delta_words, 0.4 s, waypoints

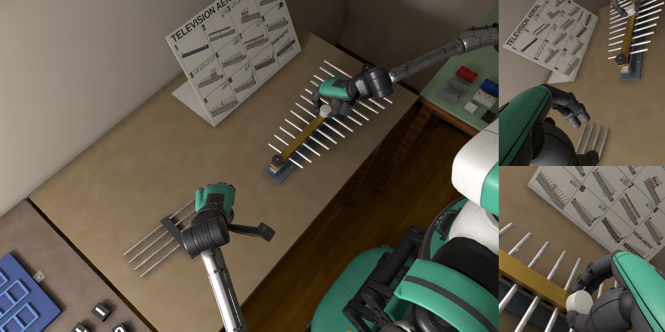R 214 949 706, -3 100 1, -75 -3 66, 21, tips 16 28 124, 24 63 125, 6 66 125, -10 43 56, -22 41 51. L -53 848 351, 1 100 8, -4 8 -100, 37, tips 15 -21 124, 24 -72 125, 6 -73 125, -10 -41 66, -22 -40 59. Base. Camera 1835, 0 87 48, 100 0 0

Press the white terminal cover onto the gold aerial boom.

R up 2 tipaway 0 close 14t501516495i499493498m500492497r500499500l500501500 L left 6 down 9 near 2 close 1t501499500i500500500m500500500r500500500l500500500 B500500500
